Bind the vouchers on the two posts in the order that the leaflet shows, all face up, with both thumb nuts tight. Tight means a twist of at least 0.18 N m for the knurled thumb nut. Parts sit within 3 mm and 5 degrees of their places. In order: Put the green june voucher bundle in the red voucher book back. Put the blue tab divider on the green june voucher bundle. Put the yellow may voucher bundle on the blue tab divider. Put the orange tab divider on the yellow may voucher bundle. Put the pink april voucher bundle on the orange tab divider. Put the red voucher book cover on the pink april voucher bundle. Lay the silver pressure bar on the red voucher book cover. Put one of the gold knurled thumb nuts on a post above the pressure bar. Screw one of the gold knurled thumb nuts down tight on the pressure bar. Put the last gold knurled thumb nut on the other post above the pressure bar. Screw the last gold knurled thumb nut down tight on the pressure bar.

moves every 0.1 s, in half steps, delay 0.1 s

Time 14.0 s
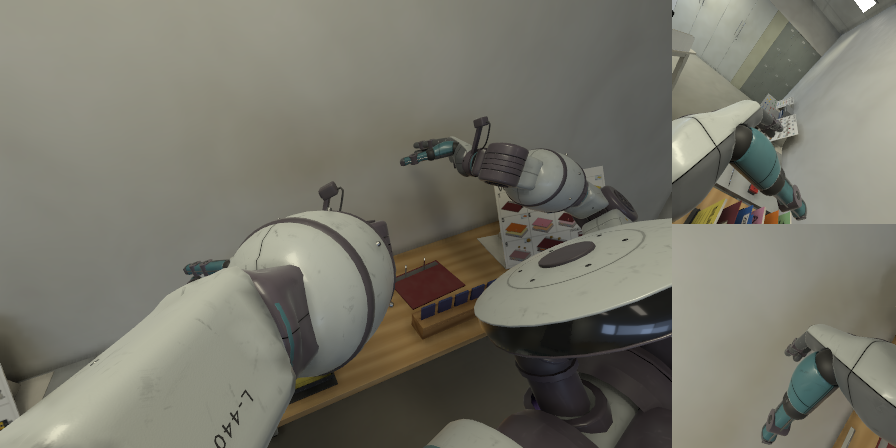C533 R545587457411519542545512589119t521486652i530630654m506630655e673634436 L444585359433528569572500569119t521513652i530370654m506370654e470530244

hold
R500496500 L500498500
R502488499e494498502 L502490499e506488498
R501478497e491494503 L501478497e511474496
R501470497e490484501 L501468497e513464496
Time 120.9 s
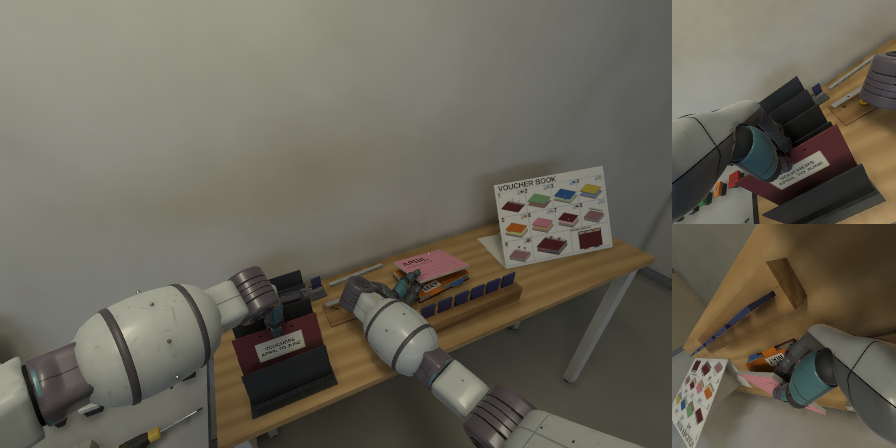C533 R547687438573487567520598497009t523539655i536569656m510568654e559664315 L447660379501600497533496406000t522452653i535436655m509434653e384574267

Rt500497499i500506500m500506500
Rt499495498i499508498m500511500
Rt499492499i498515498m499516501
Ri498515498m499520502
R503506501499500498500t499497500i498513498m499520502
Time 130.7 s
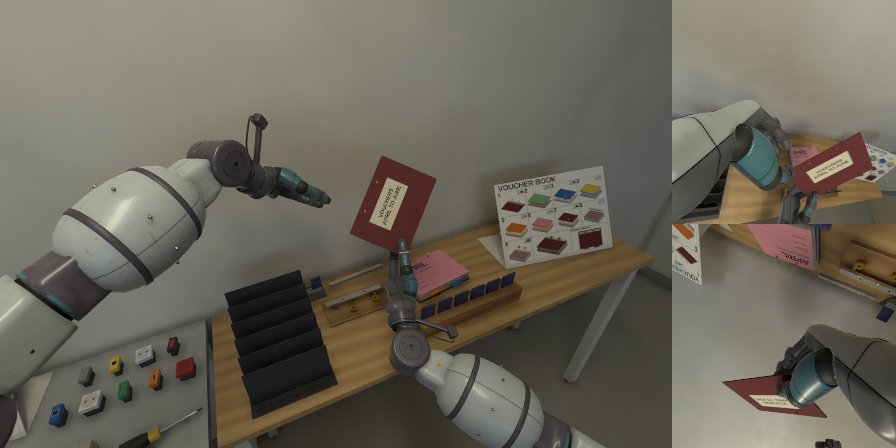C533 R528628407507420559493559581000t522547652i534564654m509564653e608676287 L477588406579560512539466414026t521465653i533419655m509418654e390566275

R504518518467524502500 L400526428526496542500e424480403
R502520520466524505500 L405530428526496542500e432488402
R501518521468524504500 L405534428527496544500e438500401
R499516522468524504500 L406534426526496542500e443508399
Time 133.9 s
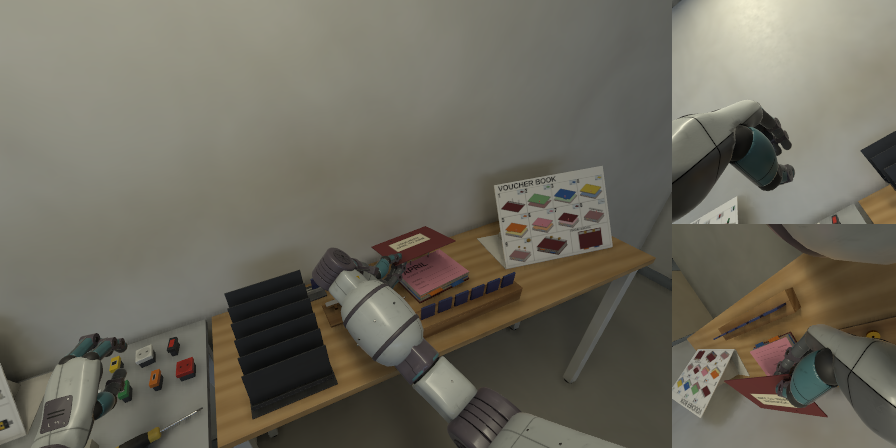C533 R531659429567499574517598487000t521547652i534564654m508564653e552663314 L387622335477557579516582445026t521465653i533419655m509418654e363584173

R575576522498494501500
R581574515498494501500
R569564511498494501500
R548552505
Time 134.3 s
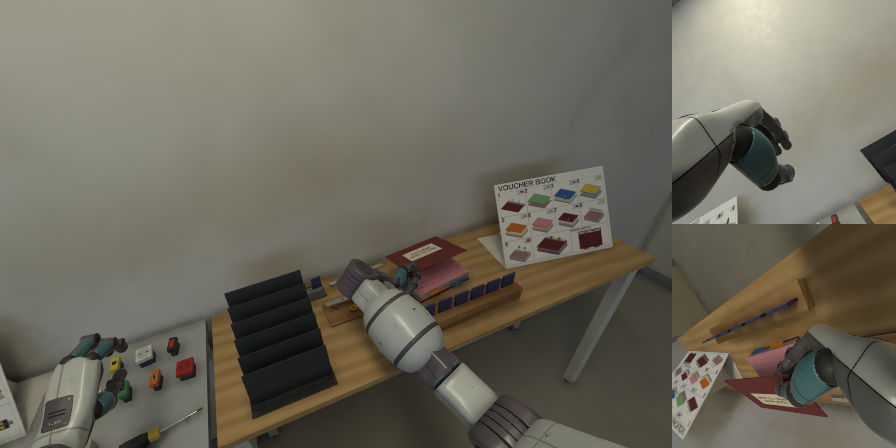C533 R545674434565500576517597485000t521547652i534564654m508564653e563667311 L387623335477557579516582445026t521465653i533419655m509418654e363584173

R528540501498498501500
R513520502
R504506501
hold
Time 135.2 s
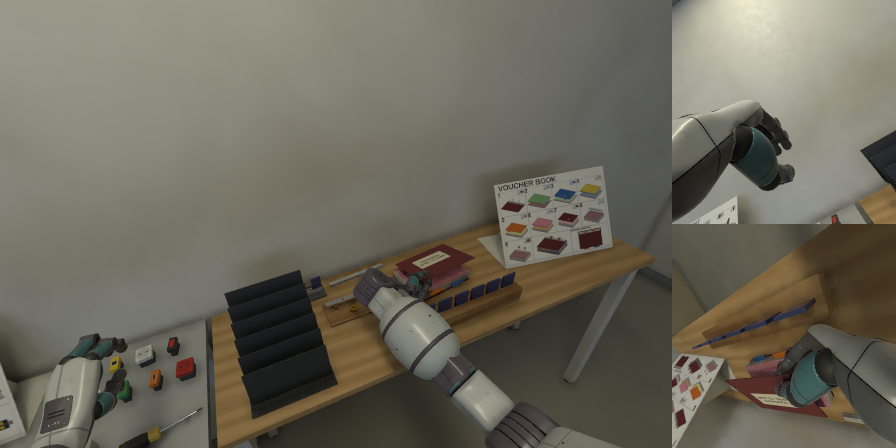C533 R552683435564502577517597483000t521547652i534564654m508564653e568669310 L387623335477557579516582445026t521465653i533419655m509418654e363584173

R497488505492498494500
R499490503492498494500
R501492502494500496500
Rt504526490m499488493
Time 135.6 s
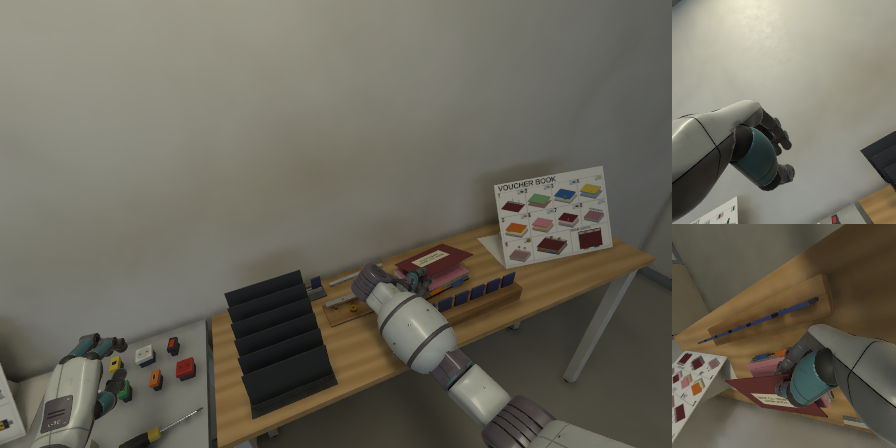C533 R552681436563504577521595477000t521547652i534564654m508564653e567667312 L387622335477557579516582445026t521465653i533419655m509418654e363584173

hold
hold
R497500503498500501500
R493502504
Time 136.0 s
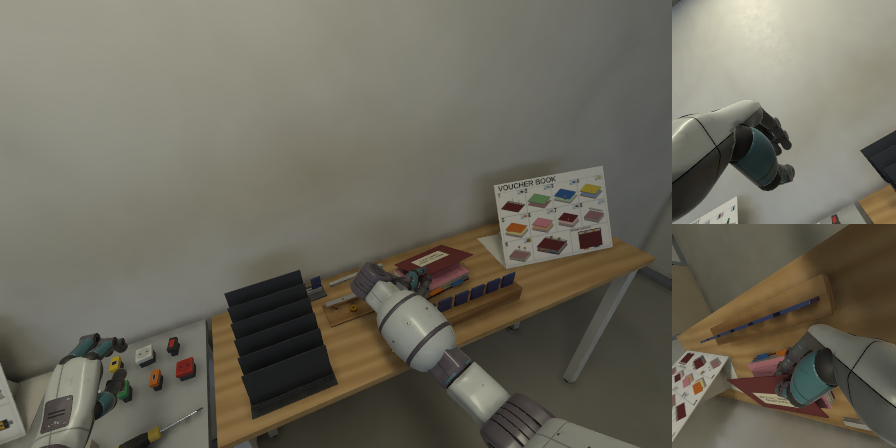C533 R552681436564505577522595476000t521546653i534564654m506564653e567667312 L387622335477557579516582445026t521465653i533419655m509418654e363584173

R491502505
R492506503 L500500500
R494504502
R498504501
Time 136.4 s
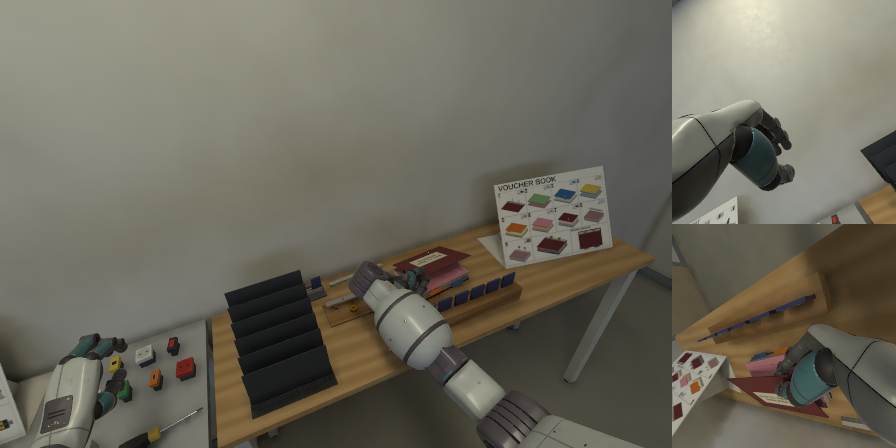C533 R550681437564506577521595475000t521546653i534564654m506564653e565666313 L387622335477557579516582445026t521465653i533419655m509418654e363584173

hold
R501502497
R503502497
hold
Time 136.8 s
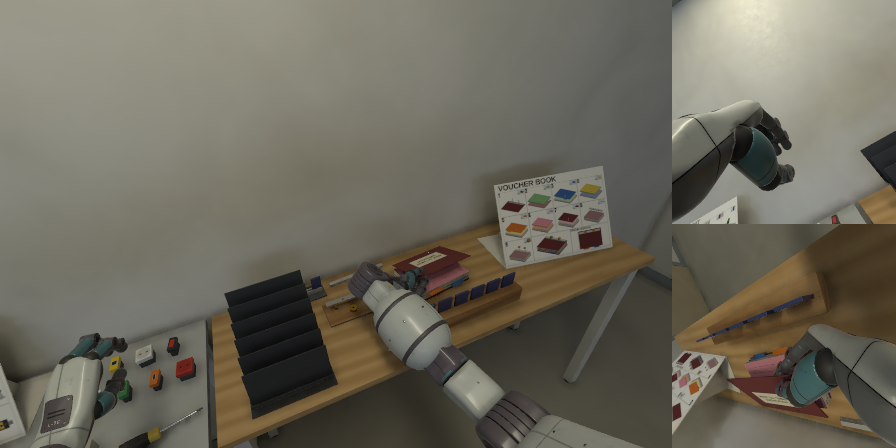C533 R550682437564506577521595475000t521546653i534564654m506564653e565666313 L387622335477557579516582445026t521465653i533419655m509418654e363584173

R503500501
R503500503t503526489i496485493m501488493
R501500504
R497502503
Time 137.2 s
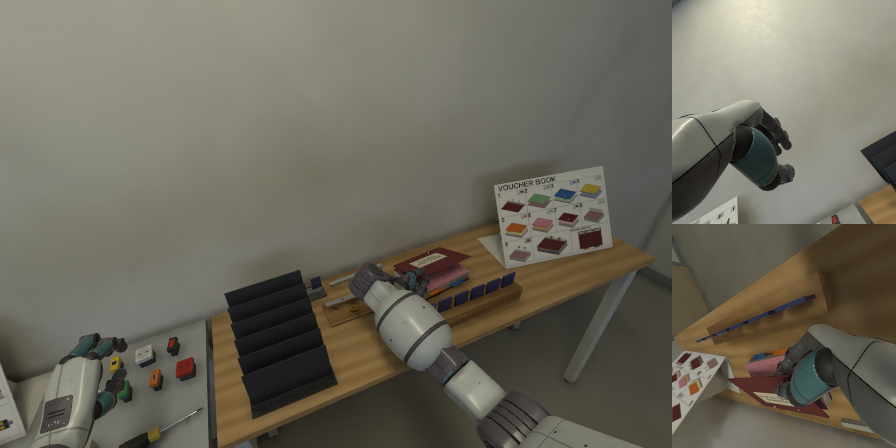C533 R551682437564506577521595475000t521546653i534564654m507564653e565666313 L387622335477557579516582445026t521465653i533419655m509418654e363584173

R496504499
R499504496m499489494
hold
hold
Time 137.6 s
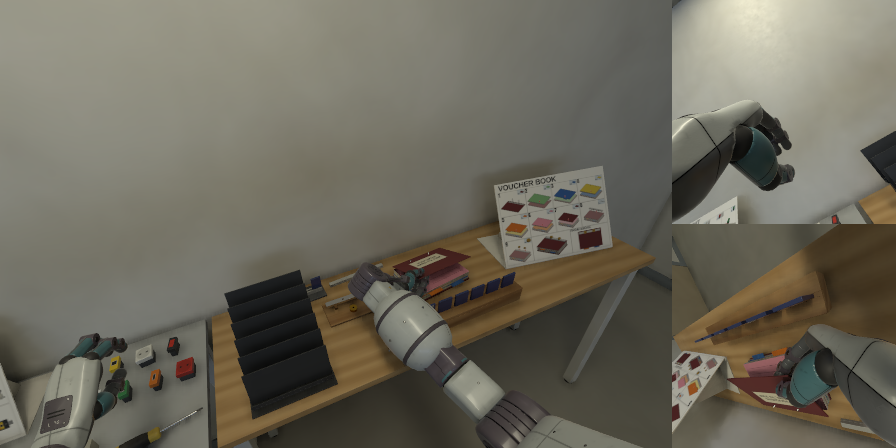C533 R550683437563506577521595475000t521546652i534564654m508564653e565666313 L387622335477557579516582445026t521465653i533419655m509418654e363584173

hold
R500500500t501514496i498493497m500494497 L498502501500498500500t500504500i500496500m500497500
R500502500499500503500t501500500i500499500m500499500 L496506501t500507500i500493500m500493500
R497502499496502514500t500499500i500501500m500501500 L496508501498496501500t500509500i500491500m500491500
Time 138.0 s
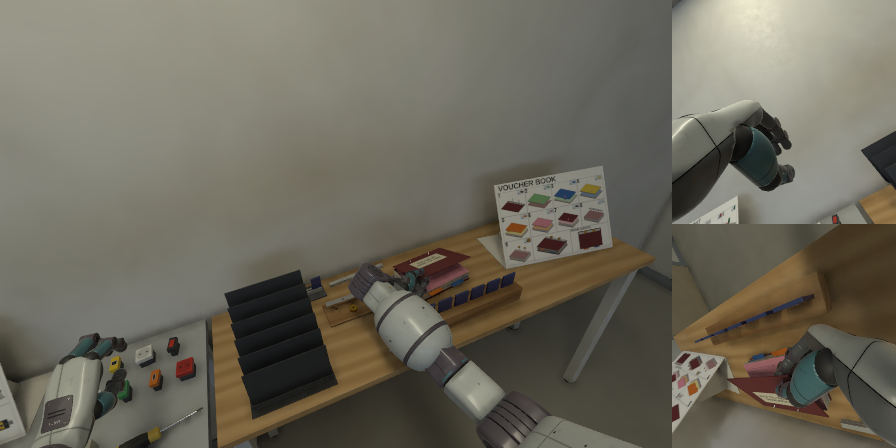C533 R550683437563507577521595475000t521545653i534564654m508564653e565666313 L386623335477557578516582445032t521468653i533416655m509416654e363585173

R497502497492506528500 L496506501497496499500t500507500
R496502495490506533500t500500499i500501499m500501499e478498497 L496506501499496498500
R498502494488506533500i500501500m500501500 L494506500500496500500
R498502494489506535500t500496500i500506500m500505500 L496506499498496501500
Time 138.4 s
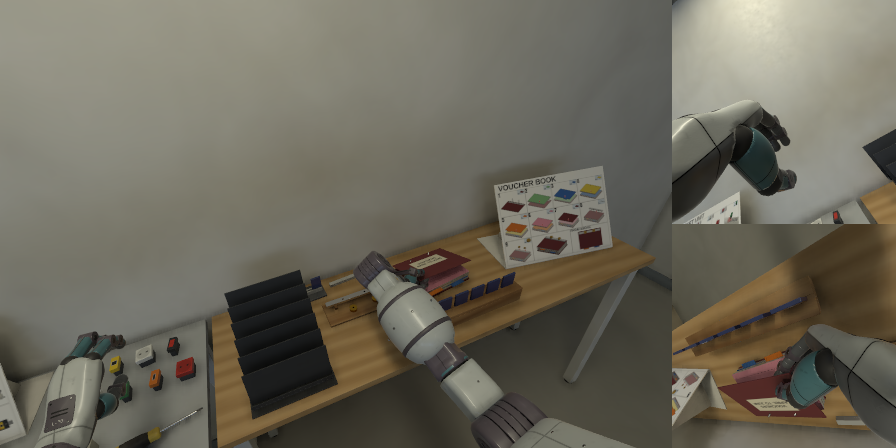C533 R550684436563524574501595469002t521544653i534566654m508566653e563666312 L385624335475558577518581445045t521475653i533409655m509409654e363585174

R499500496489506535500t500491500i500513500m500512500 L496506501497496499500
R499502496488506533500i500512500m501515500 L497506503499496498500
R499502496490506533500t500495501m501513501e497494509 L497506503500496500500
R495502491490504527500t500499501i500504501m501504502e507496508 L496508501498496501500
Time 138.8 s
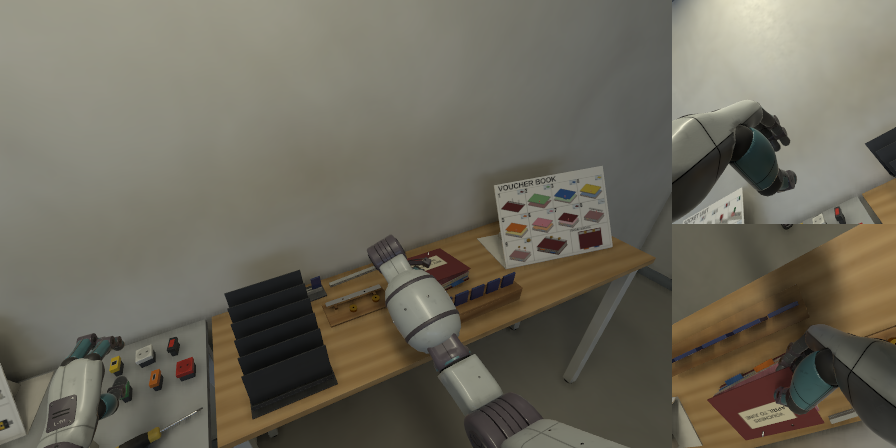C533 R549686435556548567472588460024t521535653i534579654m508581653e559665313 L384626336473559576521581445045t521475653i533409655m509409654e363586176

R489504487492502520500m501499501e512498504 L496506501497494499500e499496509
R485506482493502511500e518500503 L496504501
R482504478496502506500e526502502 L496504501500496500500
R479504475m500499500e529504499 L496510501498494501500
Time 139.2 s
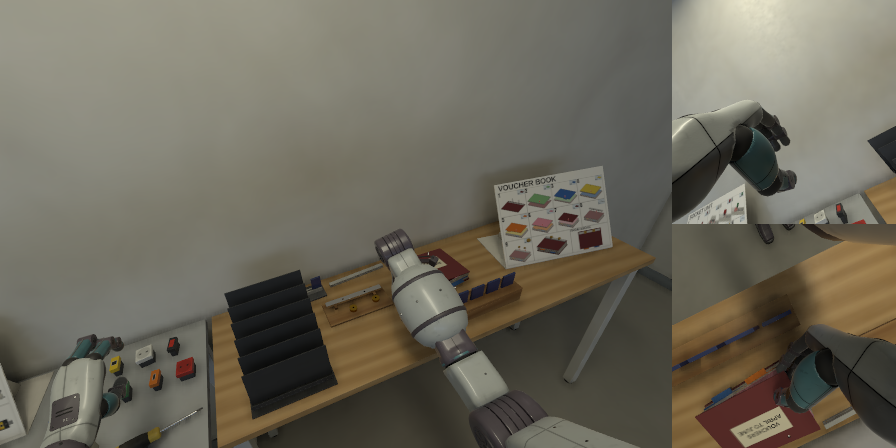C533 R546688431552557563463582457025t521536654i534581655m509580655e563665314 L383627336471560574523580445045t521475653i533409655m509409654e362586177

R479496473499502504500i500499500e529504499 L494508502497494499500
R483478474506510519500e534508493 L494506502
R489460474512518536500e523516482 L494508502498496501500
R491454478515524546500e519518475 L496506501498494501500
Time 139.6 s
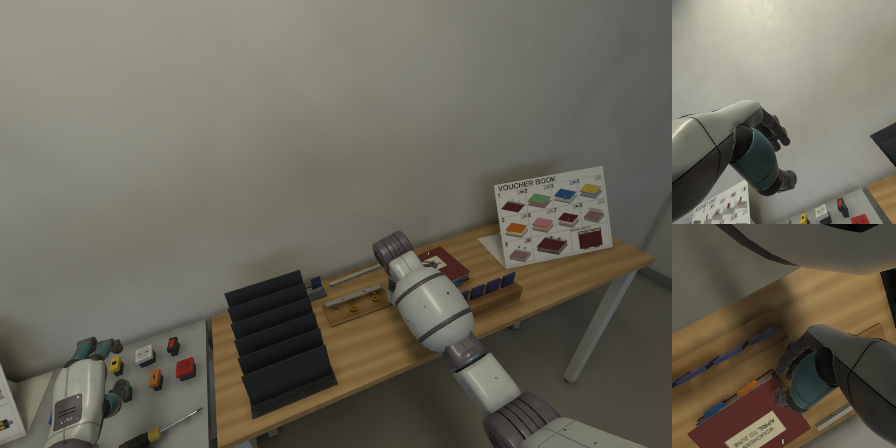C533 R542683425549561562449578463024t521536654i534580655m509580655e569667312 L382629336468561572525579444045t521475653i533409655m509409654e362587179

R490462482516528549500e522520472 L496508501499494498500
R491468486518530549500e532520468 L494510502499494498500
R491472486516530549500e521524461 L493510504497494499500
R490472489516530549500e520524460 L493506504498494501500
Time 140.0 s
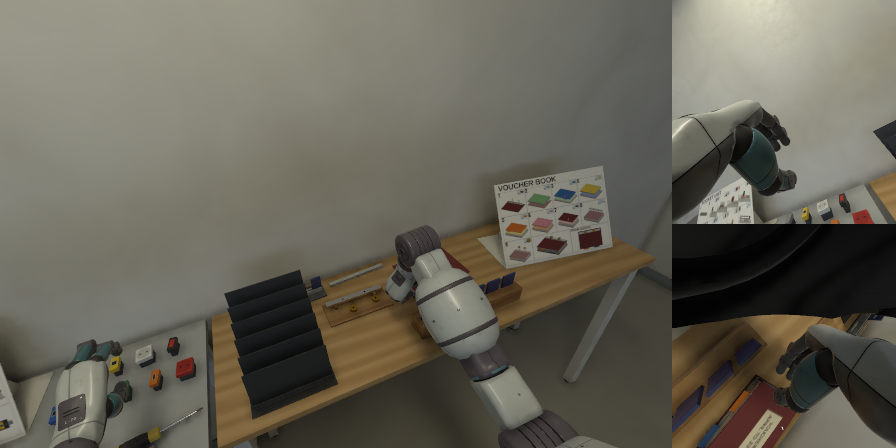C533 R539676421538570561418556487024t521536654i534580655m509580655e574672305 L381631337466562570529578445045t521475653i533409655m509409654e362588181

R489476487516530549500e530524456 L494508502498494501500
R489474487516532549500e529526453 L496508501497494499500
R489474487516532549500e528524451 L494508502497494499500
R487474485514532548500e527524449 L494508502498494501500
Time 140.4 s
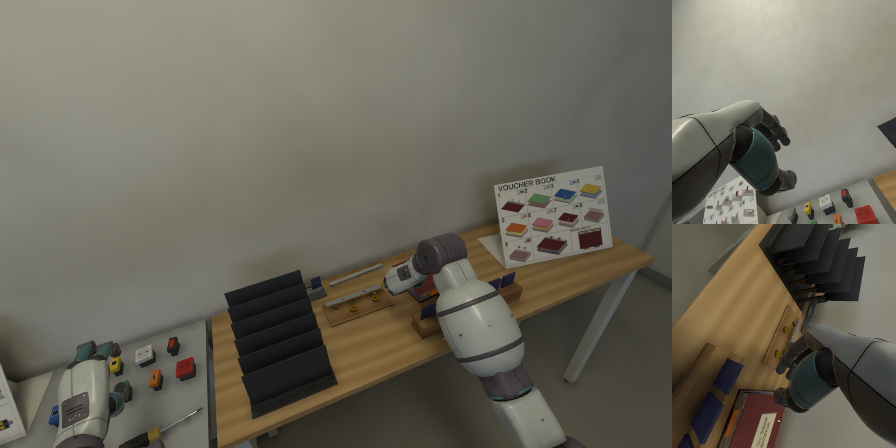C533 R536671418527575561404527510024t521536654i534580655m509580655e578675298 L379632337463563568531577445045t521475653i533409655m509409654e362588182

R487474485514534548500e518522446 L494508502500494500500
R485474486512534549500e522522446 L494508502499494498500
R484472484512534549500e534518449 L494508502497496499500
R482470483510534549500e527516449 L496504501498496501500
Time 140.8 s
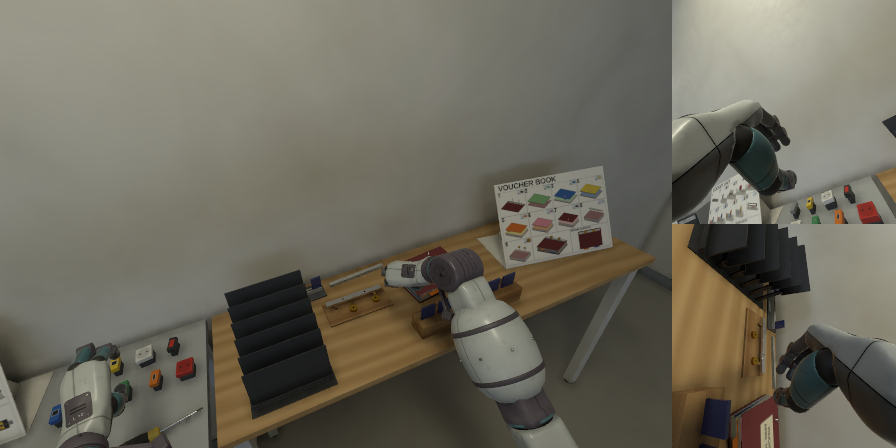C533 R532666415515577561407491535024t521536654i534580655m509580655e583680288 L378634337461564566534577445045t521475653i533409655m509409654e362589184

R480468484510534549500e506518448 L498502501500496500500
R477468482508532550500e498516450 L496506501
R474466479506530551500e497514453 L496508501497498499500
R472456478505528553500e495512460 L497504503497496499500
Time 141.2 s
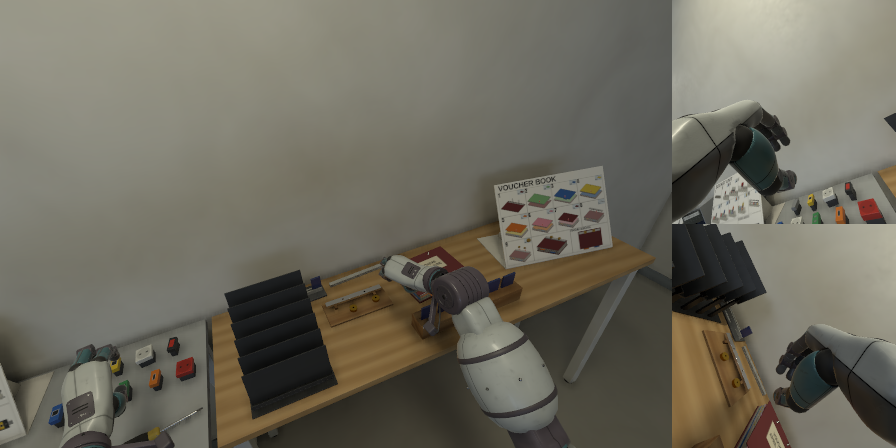C533 R526657410499578563432454557024t521536654i534580655m509580655e585684275 L377635338460565564535576445045t521475653i533409655m509409654e362590186

R466452473504524556500e490512463 L499506503
R458440468504516556500e499508471 L496506501500496500500
R451422461506504555500e520500485 L494502502500496500500
R448412458511488545500e547492503 L496502501
